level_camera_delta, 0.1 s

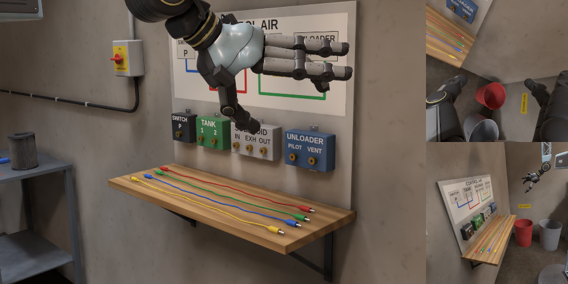R 115 114 805, 68 65 33, 72 -52 -47, 124, tips 0 -76 176, 30 124 158, 0 71 178, -30 124 158. Camera 433, -1 21 98, 100 3 0

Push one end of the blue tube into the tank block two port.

R497516521481497501486t500506500i500501499m500490500r500501499
